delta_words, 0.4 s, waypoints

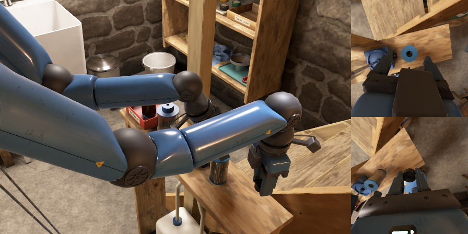R 210 624 518, 0 100 0, 18 0 -98, 32. L 120 636 671, 41 91 8, 20 0 -98, 84. Base. Camera 781, 0 63 78, 100 0 0

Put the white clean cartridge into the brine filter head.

R right 0 tipaway 0 close 32 L right 15 down 63 away 2 tipaway 0 B500500500
